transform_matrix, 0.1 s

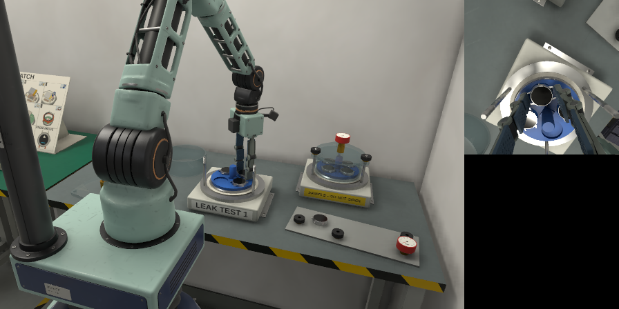R 476 -91 945, 1 0 -100, -72 -70 -1, 48. Base. Camera -475 -323 1437, 87 25 -41, 29 -96 3
matrix: 0.697 -0.717 0.009 0.476 -0.717 -0.697 -0.002 -0.091 0.007 -0.005 -1.000 0.945; gripper: 0.048
base: 0.000 0.000 0.000

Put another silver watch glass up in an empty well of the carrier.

matrix: 0.697 -0.717 0.009 0.476 -0.717 -0.697 -0.001 -0.090 0.007 -0.006 -1.000 0.945; gripper: 0.058
